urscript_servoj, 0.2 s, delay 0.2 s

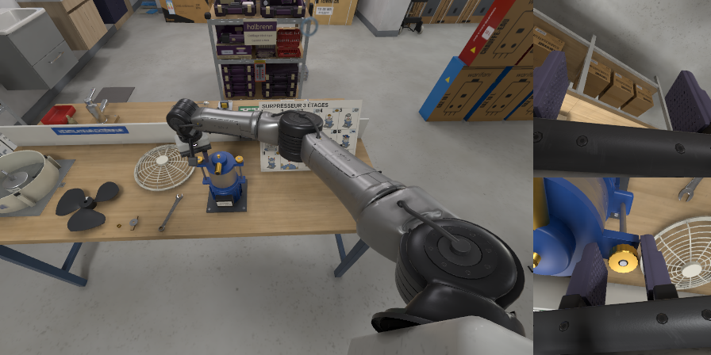R joints 70 44 -71 60 -105 88 -128, 640 -421 233, 0 0 -100, 61 79 0, 34. L joints 125 30 -109 76 -60 96 9, 580 193 589, 1 -2 -100, -56 -83 1, 94. Torso joints 460. Base. Head -62 52. Camera 195 -66 802, 29 -54 -79, -88 -47 0
servoj([1.2241, 0.7602, -1.2307, 1.0436, -1.8344, 1.5274, -2.2345]) # right
rq_move(162) # right
servoj([2.1883, 0.5200, -1.9077, 1.3229, -1.0503, 1.6700, 0.1556]) # left
rq_move(0) # left
set_torso([0.460])
set_base([0.000, 0.000, 0.0000])
set_head([-1.0860, 0.9115])

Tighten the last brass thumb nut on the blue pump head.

servoj([1.2391, 0.7649, -1.2645, 1.0463, -1.8135, 1.5136, -2.7617]) # right
rq_move(254) # right
set_base([0.000, 0.000, -0.0001])
